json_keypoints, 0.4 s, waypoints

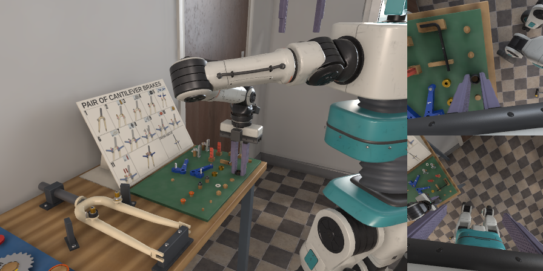R 365 73 470, 0 0 -100, 0 -100 0, 128. L 266 323 23, 0 0 -100, -77 -64 0, 21. Base. Camera -550 754 513, 87 -32 -37, -34 -94 1
{"right": {"points": [365.4, 72.6, 589.6, 365.4, 146.7, 469.6, 365.4, -1.3, 469.5]}, "left": {"points": [265.9, 323.8, 143.4, 250.1, 309.9, 23.4, 281.7, 336.5, 23.3]}, "base": [0.0, 0.0, 0.000]}

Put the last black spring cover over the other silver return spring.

{"left": {"points": [261.9, 342.7, 166.2, 254.6, 335.5, 46.2, 269.7, 349.0, 46.2]}}
